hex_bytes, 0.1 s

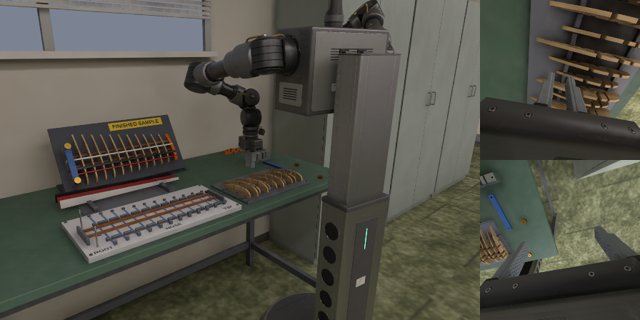R 415 244 1856, 0 100 0, 78 0 63, 110. L 46 477 1487, 0 100 0, 62 0 -78, 20. Base. Camera 1383, 0 29 96, 100 0 0

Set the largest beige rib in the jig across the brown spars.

8008008008008008000007C782C80480080170BD21800800800
